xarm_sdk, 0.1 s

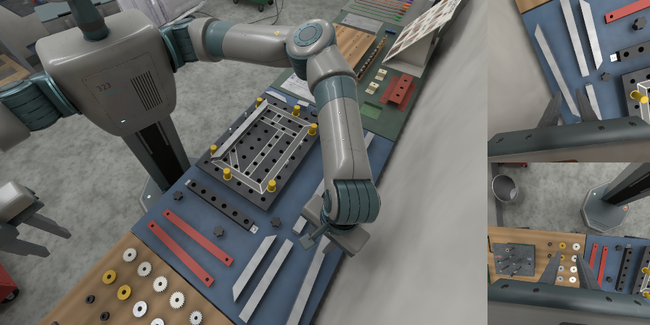R 426 -316 256, 0 0 -100, -24 97 0, 38. L 767 182 136, 5 3 -100, -99 -13 -6, 36. Base. Camera 771 -50 755, -44 30 -85, 60 80 -2
right.set_servo_cartesian([425.8, -315.6, 256.4, 179.7, 0.1, -166.0])
right.set_gripper_position(251)
left.set_servo_cartesian([766.9, 182.4, 135.9, -176.8, 1.1, -82.7])
left.set_gripper_position(237)
base.move(0.0, 0.0, 0.0)

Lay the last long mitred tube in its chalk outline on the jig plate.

right.set_servo_cartesian([425.6, -315.7, 256.4, 179.7, 0.1, -166.0])
left.set_servo_cartesian([792.8, 190.6, 135.9, -176.1, 0.3, -70.2])
